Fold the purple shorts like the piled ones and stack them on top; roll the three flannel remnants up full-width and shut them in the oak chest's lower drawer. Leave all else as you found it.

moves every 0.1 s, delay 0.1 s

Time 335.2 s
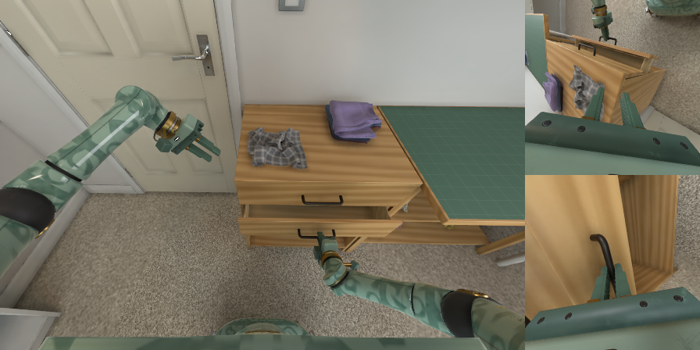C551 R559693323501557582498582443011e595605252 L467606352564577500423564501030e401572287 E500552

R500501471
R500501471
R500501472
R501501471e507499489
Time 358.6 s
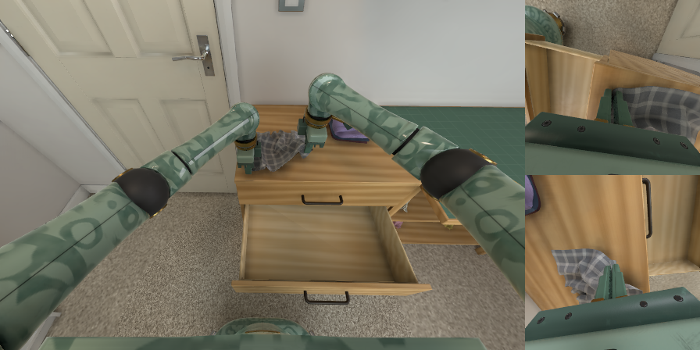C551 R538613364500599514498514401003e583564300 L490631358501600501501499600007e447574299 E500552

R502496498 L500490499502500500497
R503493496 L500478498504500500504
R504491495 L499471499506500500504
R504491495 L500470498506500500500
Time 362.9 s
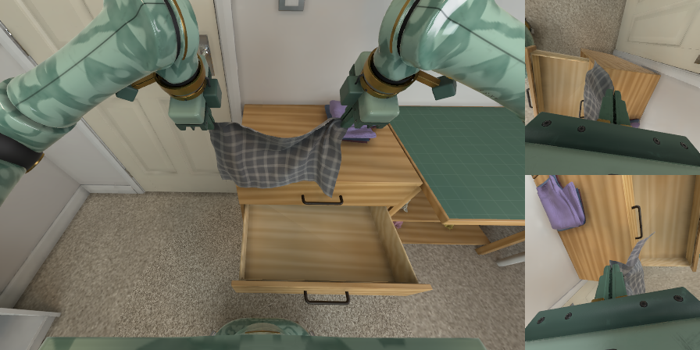C551 R546566338501590543499543410003e611539291 L473566338501591542501458591002e409546301 E500552

hold
hold
hold
R499498498 L493498498
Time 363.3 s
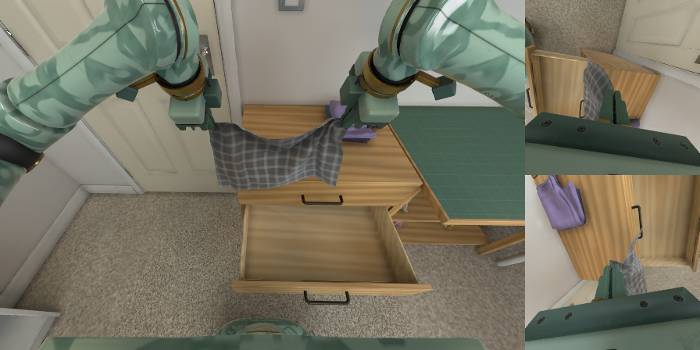C551 R546566338501590543499543410003e611539291 L473566338501591542501458591002e409546301 E500552

R499496496 L485496497
R499495495 L481495496
R499496495 L481496495
R499496496 L481496495
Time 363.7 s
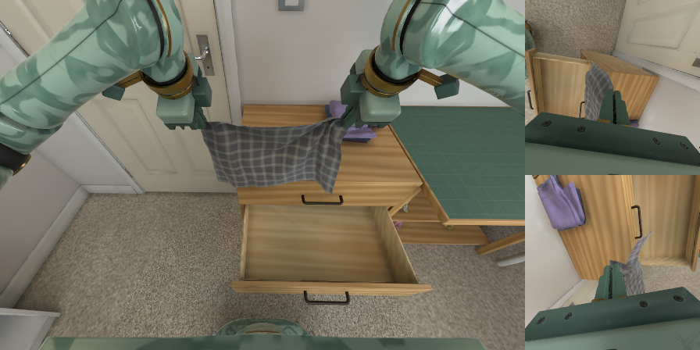C551 R546565336501590543499543410003e611538291 L469565337501591542501458591002e404546298 E500552

R500496496 L482496496
R500497497 L489497498
L496499499
hold
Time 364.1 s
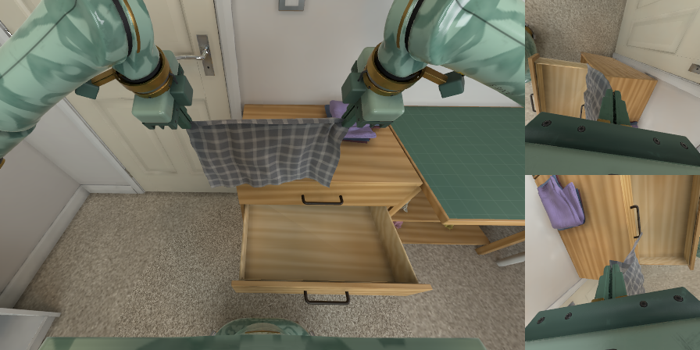C551 R546563335500590543499543410003e612536291 L462564336501591542501458591002e399545295 E500552

hold
L499499499
B500498500
B500493500
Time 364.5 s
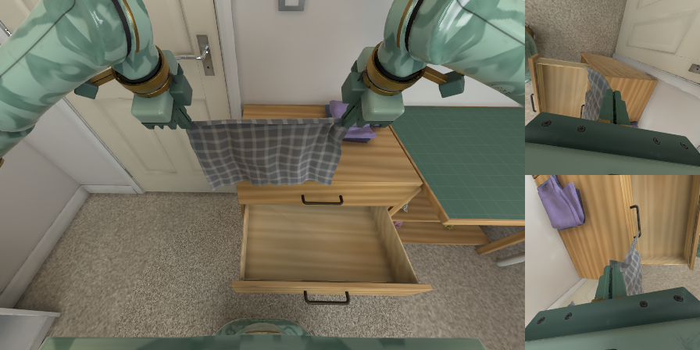C551 R546564335500590543499543410003e611536290 L462564336501591542501458591002e399545295 E500552

B500486500
B500480500
B500474500
B501469500
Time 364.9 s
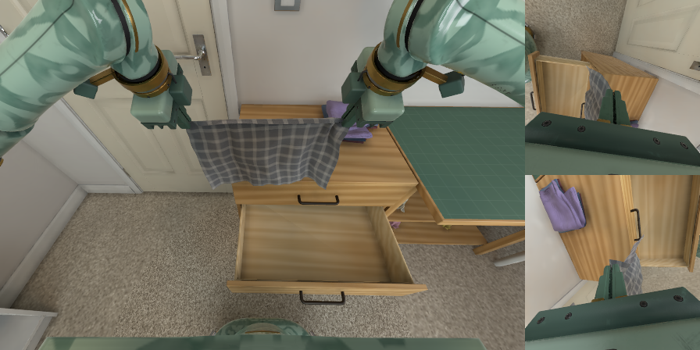C551 R546563335500590543499543410003e612536290 L462564336501591542501458591002e399545295 E500552

B501463500
B500459499
B500453499
B501449500
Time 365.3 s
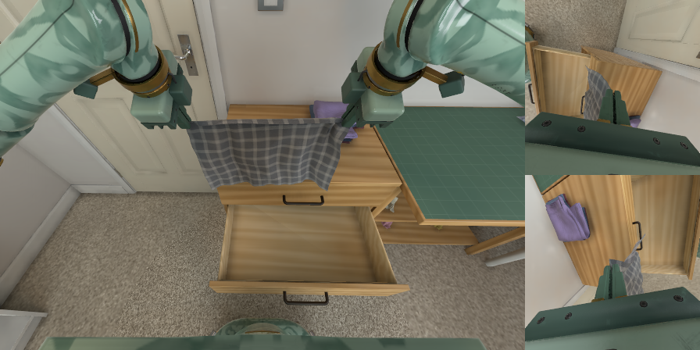C551 R546564335500590543499543410003e612536290 L462564336501591542501458591002e399545295 E500552

B501445500
B500442500
B500439499
B501437499
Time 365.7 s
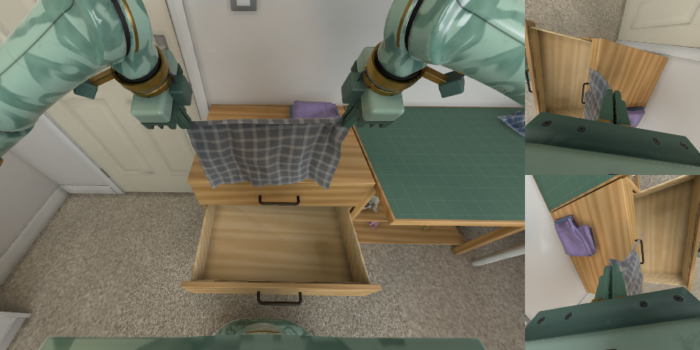C551 R546564335500590543499543410003e612536290 L462564336501591542501458591002e399545295 E500552

B501434499
B501433500
B501434500
B501433500
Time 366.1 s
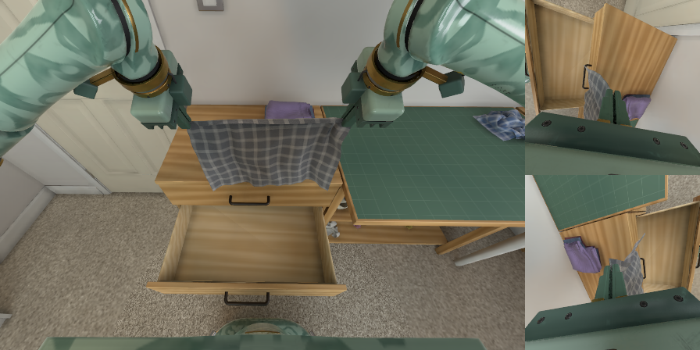C551 R546564335500590543499543410003e611536290 L462564336501591542501458591002e398545295 E500552

B500434499
B500435499
B501437499
B501440500
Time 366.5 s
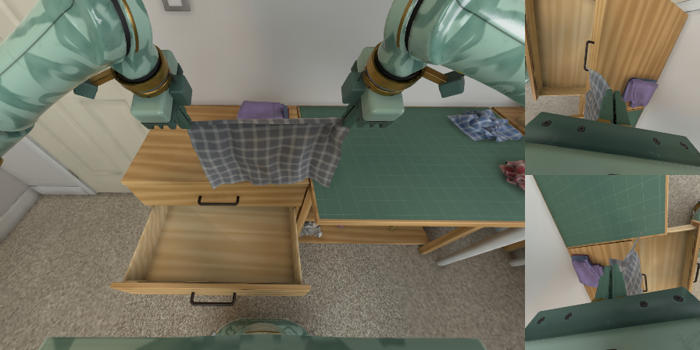C551 R546564335500590543499543410003e611536290 L462564336501591542501458591002e398545295 E500552

B501443500
B500446500
B500449500
B500453500
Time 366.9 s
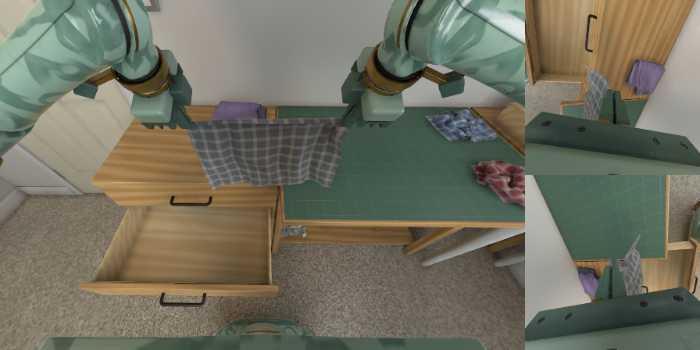C551 R546564335500590543499543410003e611536290 L462564336501591542501458591002e398545295 E500552

B501458499
B501464499
B501470500
B500475500
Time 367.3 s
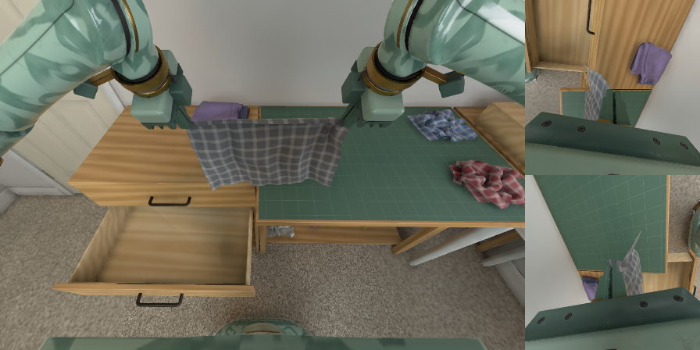C551 R546564335500590543499543410003e611536290 L462564336501591542501458591002e398545295 E500552

R499499499 B500481500
B500487500
B500493500
B501496500
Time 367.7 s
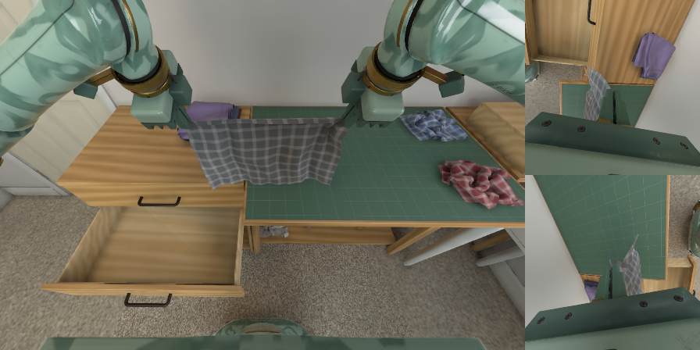C551 R545563335500590543499543410003e611536291 L462564336501591542501458591002e398545295 E500552

B504495500
B509489500
B513483500
B516478500
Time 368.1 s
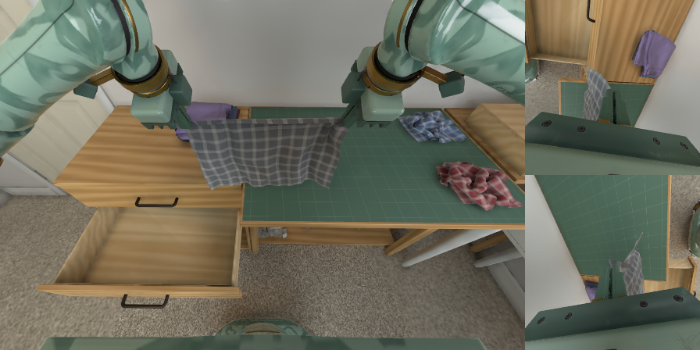C551 R546563335501590543499543410003e612536291 L462564336501591542501458591002e399545295 E500552

B519473500
B522470500
B524468500
B525467500
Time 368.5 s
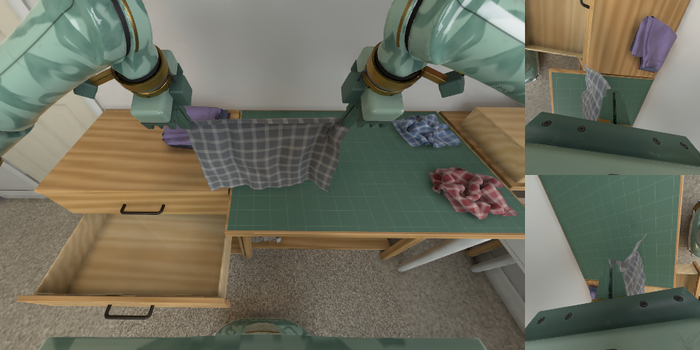C551 R546563335500590543499543410003e611536291 L462564336501591542501458591002e399545295 E500552

B524467500
B523469500
B522471501
B519474501
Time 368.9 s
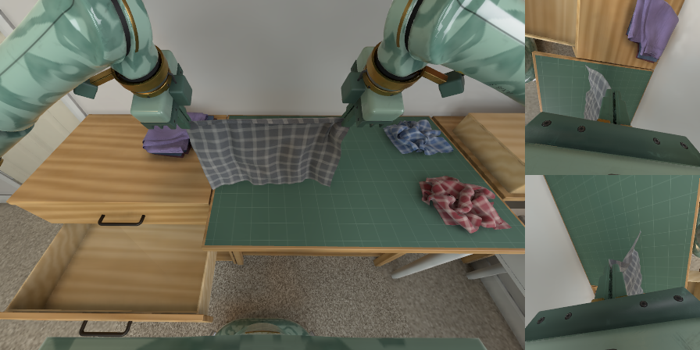C551 R545563335500590543499543410003e611536291 L462564336501591542501458591002e398545295 E500552

B516478500
B512483500
B508489500
B504495500
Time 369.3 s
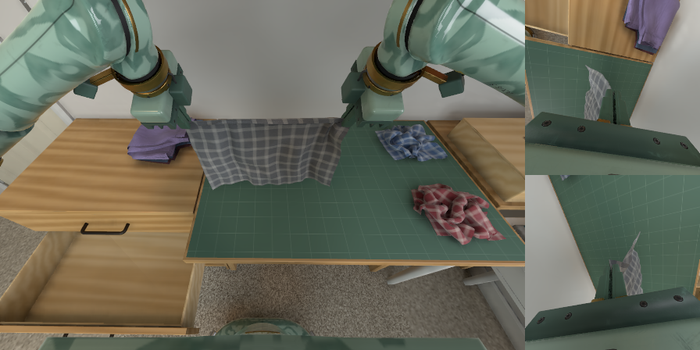C551 R545564335500590543499543410003e611536290 L462564336501591542501458591002e398545295 E500552

hold
hold
hold
hold
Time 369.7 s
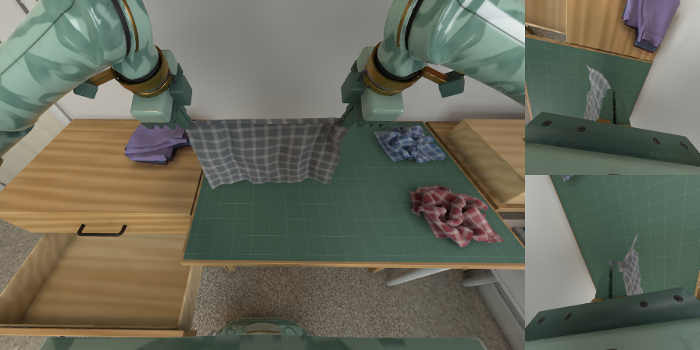C551 R546563335500590543499543410003e611536291 L462564336501591542501458591002e399545295 E500552

R500500500
hold
hold
L500499499
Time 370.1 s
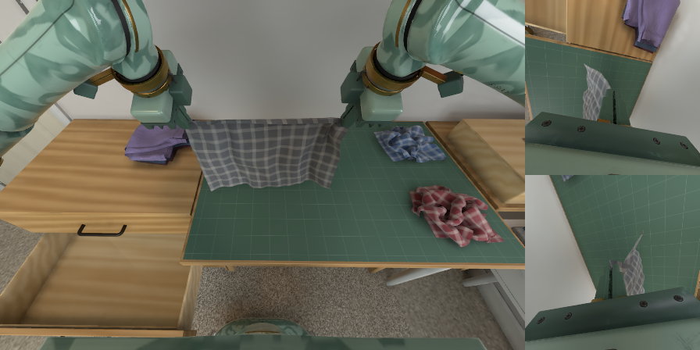C551 R545563335500590543499543410003e611536291 L462564336501591542501458591002e399545295 E500552

hold
hold
hold
hold
